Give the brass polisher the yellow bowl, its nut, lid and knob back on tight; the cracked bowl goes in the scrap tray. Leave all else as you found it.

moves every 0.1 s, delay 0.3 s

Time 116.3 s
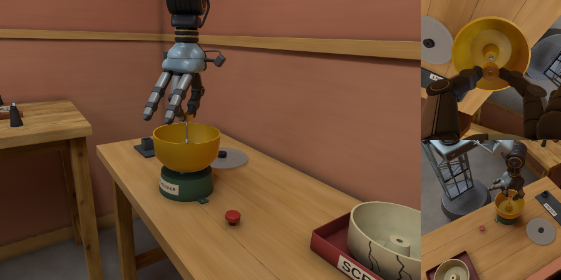C520 R486549435500600500454500411025t500474675i530626655m500522677r470626656e460427336

R500522500e509510505
R500520500e507509506
R500515500e505507504
R500508499
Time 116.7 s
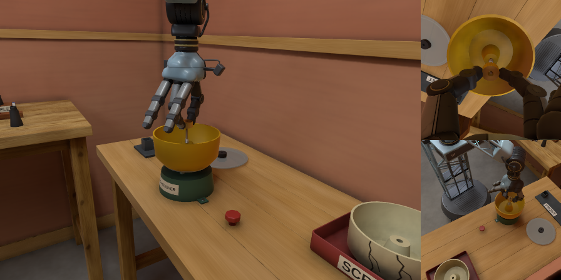C520 R486555435500600500454500411025t500474675i530626655m500522677r470626656e463430337

hold
hold
R500500500
hold
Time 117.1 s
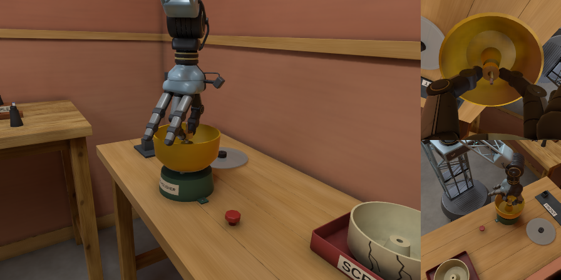C520 R486562435500600500454500411025t500474675i530626655m500522677r470626656e465432338

R500501500
R500503500
R500505500
R500506501
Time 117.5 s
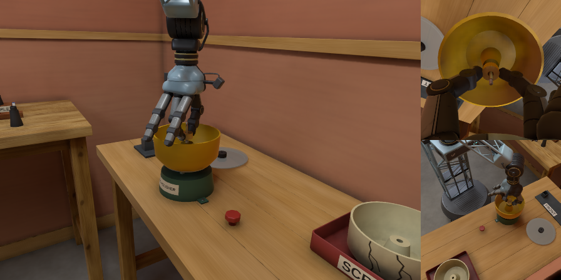C520 R486562435500600500454500411025t500474675i530626655m500522677r470626656e465432338

R499505501
R500506500
R500505500
R500500500
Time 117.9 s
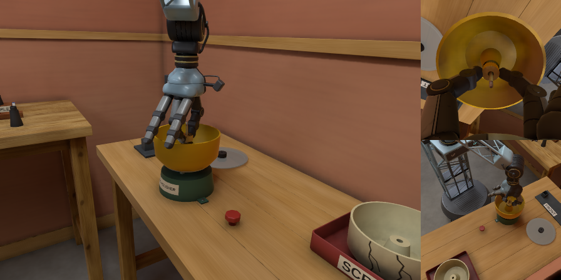C520 R486564435500600500454500411025t500474675i530626655m500523677r470626656e466433339

hold
hold
hold
hold
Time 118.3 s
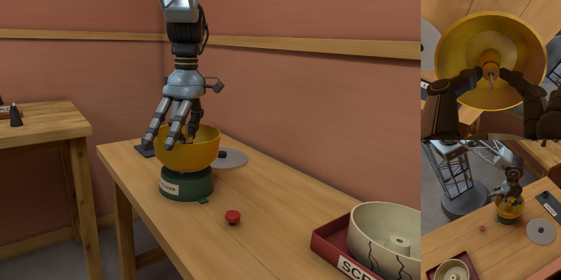C520 R486564435500600500454500411025t500475675i530626655m500523677r470626656e466433339

hold
R500500501500514500500
R500500501500529500500
R500500501500541499500
R500500501500547499500
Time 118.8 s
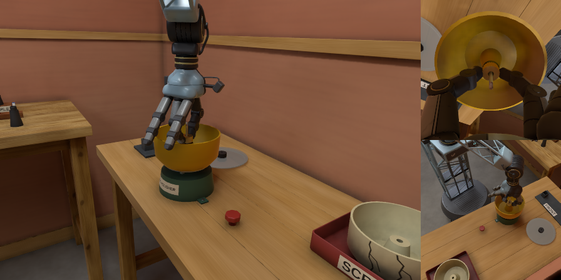C520 R486564435500600500453500411025t500475675i530626655m500523677r470626656e466433339

R500500501500550499500
R500501501500551500500
R500500501500550500500
R500500501500550500500
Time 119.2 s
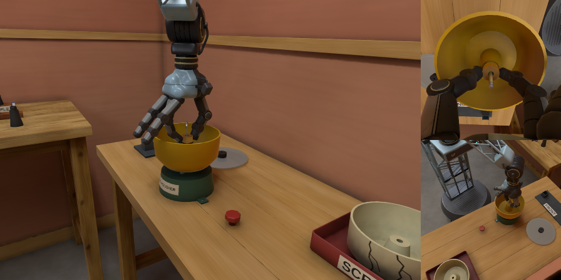C520 R486564435500600500412500452025t500475675i530626655m500523677r470626656e460428344

R500500501500550499500
R501500501500551499500
R501500501500550500500e486493515
R501501501500550500500
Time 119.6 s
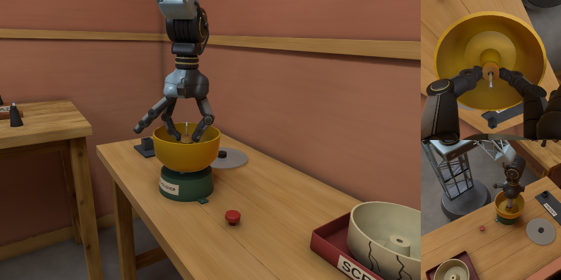C520 R486565435500600500402500521025t500474675i530626655m500522677r470626656e453423351

R501500501500550500500
R500500501499551499500
R501501501500551499500
R501500501500550499500
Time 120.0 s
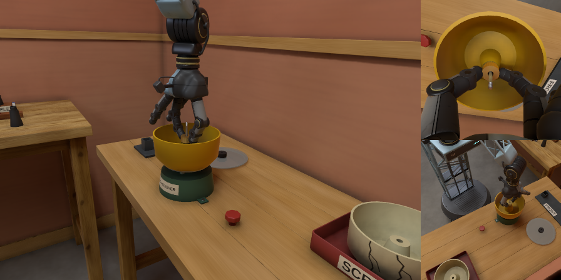C520 R487565435500600500440500580025t500474675i530626655m500522677r470626656e447420358

R501500501500550500500
R501501501500550500500
R500500500500550500500
R500500500500550499500
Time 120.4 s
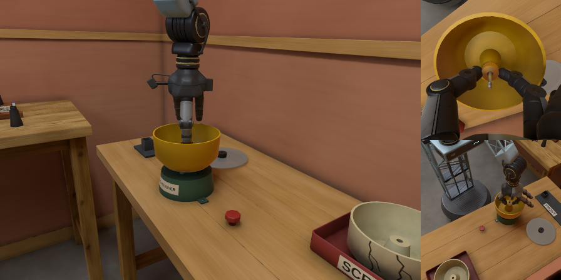C520 R487565435500600500498500600025t500474675i530626655m500522677r470626656e439417364

R500501500499550499500
R500500500499550500500
R500500500500551500500
R500500500500551499500e487499513
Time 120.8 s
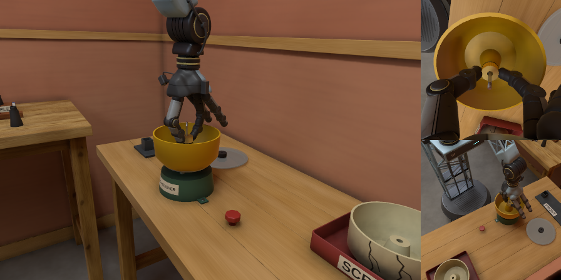C520 R487565435500600500570500571025t500473676i530626655m500521677r470626656e433415370

R500500500500550499500
R500501500500550500500
R500501501500550500500
R500501501499550500500
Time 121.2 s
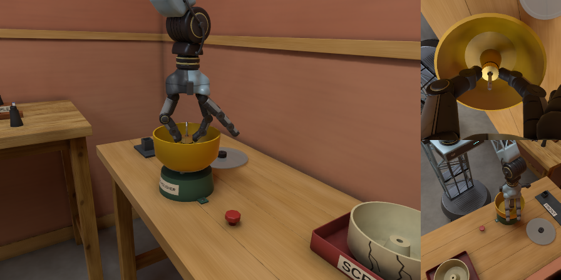C520 R487565435500600500600500508025t500473676i530626655m500521677r470626656e427415377

R500500501499550500500
R500500501499550499500
R500501501500550499500
R500501501500551499500
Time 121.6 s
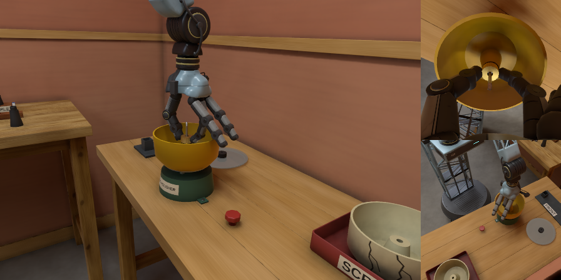C520 R487565435500600500581501441025t500473675i530626655m500522677r470626656e421415382

R500500501500551500500
R500501501499550500500
R500501501499550500500
R500500501499550500500
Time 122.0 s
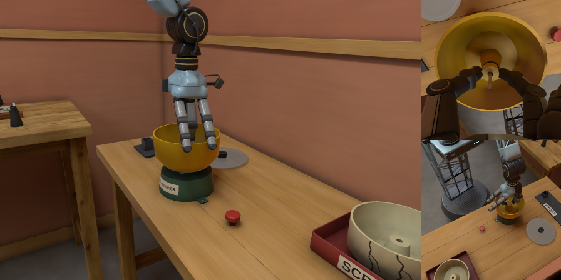C520 R486565435500600501523501403025t500474675i530626655m500522677r470626656e415416389

R500501501500550500500
R500501501500549500500
R500501501500545500500
R500501501499537500500e482513522
